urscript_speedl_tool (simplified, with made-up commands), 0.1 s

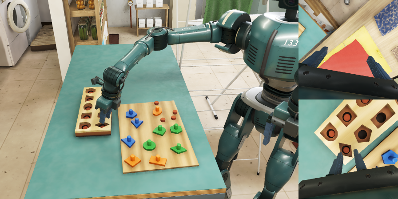R -178 688 958, -24 96 12, 42 0 91, 30. L 361 516 570, 0 100 0, 69 0 -73, 110. Base. Camera 755, 0 53 85, 100 0 0

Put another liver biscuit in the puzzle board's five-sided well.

right: speedl(in_tool([-0.141, 0.115, -0.046, 0.03, 0.13, -0.03]), a=5)
right: rq_move(186)
left: speedl(in_tool([0.000, 0.000, 0.000, 0.00, 0.00, 0.00]), a=5)
left: rq_move(0)
set_base([0.000, 0.000, 0.00])
